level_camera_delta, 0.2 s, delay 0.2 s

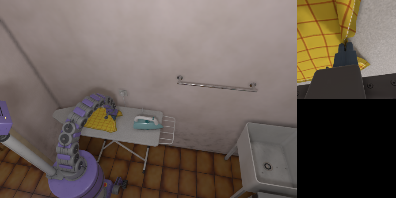R -378 1480 967, 2 100 0, 97 -2 -25, 2. Base. Camera 2419, -3 78 63, 100 3 0

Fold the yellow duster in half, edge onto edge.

R430469519497500489499 B500500500
